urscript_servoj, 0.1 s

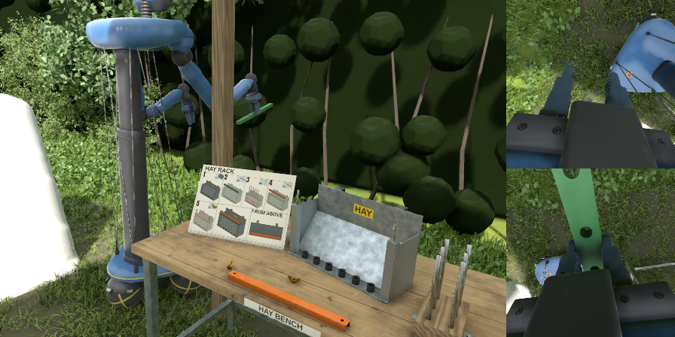R joints 14 35 91 0 -114 -14, 627 -352 394, 21 -5 -98, 0 -100 6, 30. L joints -34 1 126 0 -113 -40, 391 5 316, 20 -13 -97, -95 -29 -15, 43. Torso joints 830. Base. Camera -1511 -1745 687, 81 53 -26, 55 -83 3
servoj([0.2464, 0.6026, 1.5951, -0.0017, -1.9819, -0.2519]) # right
rq_move(175) # right
servoj([-0.6002, 0.0241, 2.1919, -0.0024, -1.9744, -0.6908]) # left
rq_move(138) # left
set_torso([0.830])
set_base([0.000, 0.000, 0.0000])

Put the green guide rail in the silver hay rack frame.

servoj([0.2494, 0.6031, 1.5974, 0.0008, -1.9834, -0.2535]) # right
rq_move(255) # right
servoj([-0.6042, 0.0258, 2.1899, -0.0053, -1.9748, -0.6884]) # left
set_base([-0.060, 0.015, 0.1003])
